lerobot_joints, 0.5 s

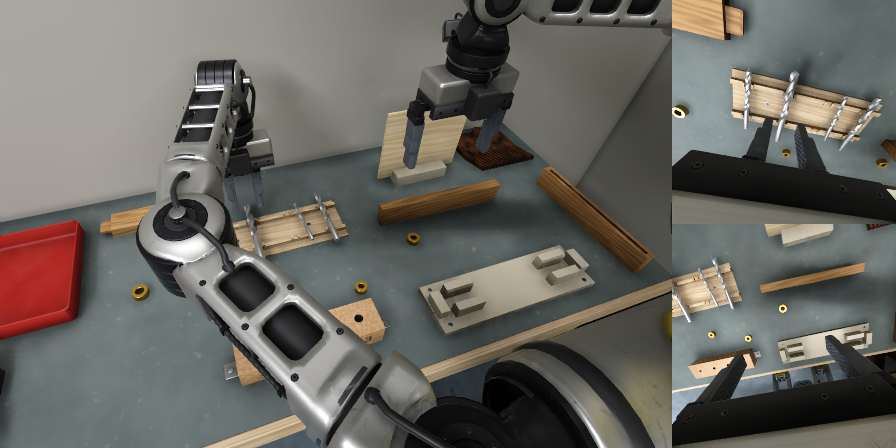R joints 128 10 -103 84 127 -90 69, 403 10 237, 0 0 -100, 0 -100 0, 110. L joints 93 33 -88 52 -86 105 20, 545 292 86, -21 0 -98, 0 -100 0, 31. Torso joints 363. Base. Camera 31 323 577, 63 -24 -74, -34 -94 3
{"right_j1.pos": 127.8, "right_j2.pos": 9.9, "right_j3.pos": -102.8, "right_j4.pos": 83.7, "right_j5.pos": 127.4, "right_j6.pos": -89.7, "right_j7.pos": 69.4, "right_grip.pos": 100, "left_j1.pos": 92.6, "left_j2.pos": 32.9, "left_j3.pos": -87.8, "left_j4.pos": 51.8, "left_j5.pos": -86.4, "left_j6.pos": 105.4, "left_j7.pos": 19.5, "left_grip.pos": 28, "t1.pos": 363.0, "forward.pos": 0.0, "left.pos": 0.0, "turn_left.pos": 0.0}

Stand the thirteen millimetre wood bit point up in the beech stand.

{"right_j1.pos": 127.8, "right_j2.pos": 9.9, "right_j3.pos": -102.8, "right_j4.pos": 83.7, "right_j5.pos": 127.4, "right_j6.pos": -89.7, "right_j7.pos": 69.4, "right_grip.pos": 100, "left_j1.pos": 90.8, "left_j2.pos": 33.8, "left_j3.pos": -88.0, "left_j4.pos": 53.7, "left_j5.pos": -86.7, "left_j6.pos": 103.6, "left_j7.pos": 20.4, "left_grip.pos": 29, "t1.pos": 363.0, "forward.pos": -0.2, "left.pos": 0.0, "turn_left.pos": 0.0}
